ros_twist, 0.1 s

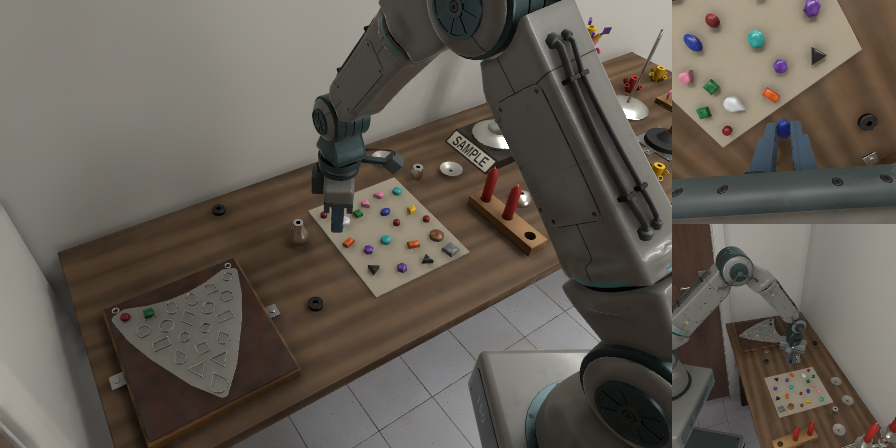R 344 -429 82, 1 0 -100, 5 100 0, 13. Base. Camera 381 229 746, -4 -70 -71, -100 3 2

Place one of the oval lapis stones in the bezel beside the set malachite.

twist: {linear: {x: 0.168, y: 0.106, z: 0.045}, angular: {x: -0.05, y: -0.02, z: -0.68}}
gripper: {position: 0.000}
cmd_vel: {linear: {x: 0.000, y: 0.000}, angular: {z: 0.00}}
